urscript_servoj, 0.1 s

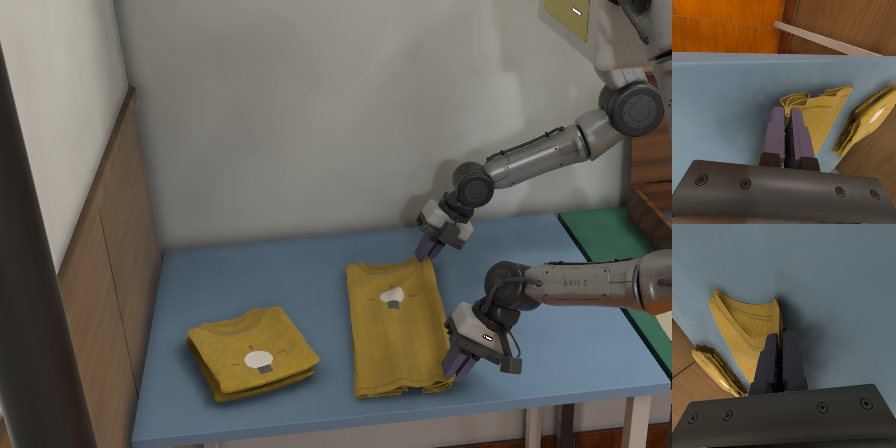R joints -29 -7 1 100 -3 -37 86, 284 -199 34, 57 0 -82, -82 0 -57, 4. L joints -11 28 -44 98 -21 -49 -28, 305 181 34, 57 0 -82, 82 0 57, 5. Torso joints 555. Base. Camera 544 1344 907, -5 -89 -45, -99 9 -7
servoj([-0.5012, -0.1189, 0.0179, 1.7440, -0.0582, -0.6398, 1.5018]) # right
rq_move(244) # right
servoj([-0.1982, 0.4846, -0.7700, 1.7110, -0.3613, -0.8613, -0.4826]) # left
rq_move(242) # left
set_torso([0.555])
set_base([0.000, 0.000, 0.0000])

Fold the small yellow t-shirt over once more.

servoj([-0.5125, -0.1177, 0.0174, 1.7349, -0.0536, -0.6130, 1.5008]) # right
rq_move(255) # right
servoj([-0.2110, 0.4828, -0.7679, 1.7058, -0.3840, -0.8503, -0.4706]) # left
rq_move(237) # left
